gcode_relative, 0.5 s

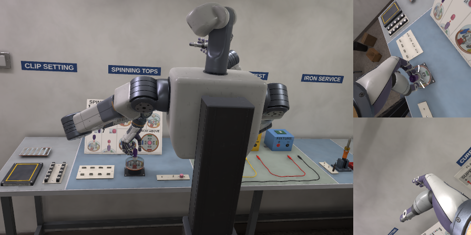R 570 -32 1430, 50 86 12, 86 -51 8, 96, tips 15 -12 123, 21 106 124, 4 106 125, -13 107 122, -28 104 102. L 422 244 920, 5 -35 -93, 11 -93 36, 27, tips 15 -26 124, 24 -68 125, 6 -68 125, -10 -41 66, -21 -40 59. Base. Camera -884 260 1594, 92 -14 -35, -13 -99 8

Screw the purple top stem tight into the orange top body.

T2 G91 G1 X0.0 Y0.0 Z0.0 A0.0 B0.0 C0.0 S15.7
T2 M100 (thumb) 0.0 -6.0 0.0
T2 M100 (index) 0.0 7.5 0.1
T2 M100 (middle) 0.0 6.1 0.0
